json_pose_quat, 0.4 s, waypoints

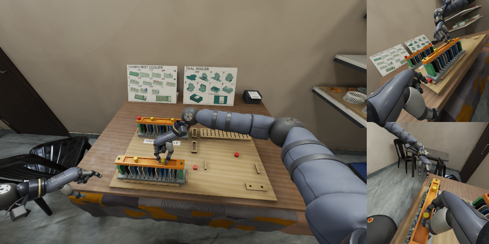R 460 14 945, -41 12 -90, 29 96 0, 4, tips 15 33 124, 16 58 126, 6 45 63, -10 43 56, -22 42 51. L 436 315 882, 2 -43 -90, -69 65 -32, 47, tips 15 -4 124, 15 -88 126, 6 -43 74, -10 -40 66, -22 -39 59. Base. Head -10 41. Camera 133 -15 1438, 74 -13 -66, -18 -98 0
{"right": {"position": [0.460, 0.014, 0.945], "rotation": [0.220, -0.141, -0.965, -0.032], "gripper": 0.004, "thumb": [0.015, 0.033, 0.124], "index": [0.016, 0.058, 0.126], "middle": [0.006, 0.045, 0.063], "ring": [-0.010, 0.043, 0.056], "little": [-0.022, 0.042, 0.051]}, "left": {"position": [0.436, 0.315, 0.882], "rotation": [0.072, 0.363, -0.905, 0.208], "gripper": 0.047, "thumb": [0.015, -0.004, 0.124], "index": [0.015, -0.088, 0.126], "middle": [0.006, -0.043, 0.074], "ring": [-0.010, -0.040, 0.066], "little": [-0.022, -0.039, 0.059]}, "base": [0.000, 0.000, 0.000], "head": [-0.178, 0.721]}

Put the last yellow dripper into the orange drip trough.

{"right": {"gripper": 0.009, "thumb": [0.015, 0.029, 0.124], "index": [0.015, 0.062, 0.126], "middle": [0.006, 0.044, 0.063], "little": [-0.021, 0.041, 0.051]}, "left": {"index": [0.015, -0.089, 0.125], "middle": [0.006, -0.044, 0.073], "little": [-0.021, -0.039, 0.059]}}
